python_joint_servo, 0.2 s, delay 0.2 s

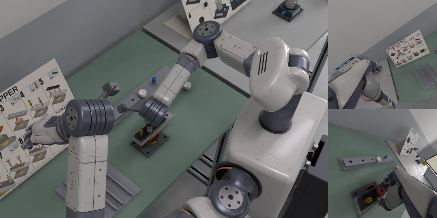R joints 76 26 -102 111 56 -112 153, 459 -136 105, 0 0 -100, 40 -92 0, 21, tips 14 22 124, 15 71 126, 6 45 63, -10 43 56, -22 42 51. L joints 101 65 -44 110 87 -115 40, 432 341 548, 0 0 -100, -100 0 0, 96, tips 15 12 123, 21 -106 124, 4 -106 125, -13 -107 122, -28 -104 102. Torso joints 808. Base. Camera -26 794 1435, 27 -58 -76, -87 -49 6
right.servo_j([1.332, 0.457, -1.773, 1.939, 0.972, -1.951, 2.665])
right.gripper.move(0.021)
right.move_thumb(0.014, 0.022, 0.124)
right.move_index(0.015, 0.071, 0.126)
right.move_middle(0.006, 0.045, 0.063)
right.move_ring(-0.010, 0.043, 0.056)
right.move_little(-0.022, 0.042, 0.051)
left.servo_j([1.768, 1.134, -0.759, 1.917, 1.524, -2.007, 0.696])
left.gripper.move(0.096)
left.move_thumb(0.015, 0.012, 0.123)
left.move_index(0.021, -0.106, 0.124)
left.move_middle(0.004, -0.106, 0.125)
left.move_ring(-0.013, -0.107, 0.122)
left.move_little(-0.028, -0.104, 0.102)
torso.move(0.808)
base.move(0.000, 0.000, 0.000)

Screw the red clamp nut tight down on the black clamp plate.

right.servo_j([1.452, 0.515, -1.932, 2.073, 0.850, -1.758, 2.442])
right.move_middle(0.006, 0.044, 0.073)
right.move_ring(-0.010, 0.041, 0.064)
right.move_little(-0.021, 0.040, 0.056)
left.servo_j([1.767, 1.135, -0.759, 1.923, 1.525, -2.007, 0.701])
torso.move(0.810)
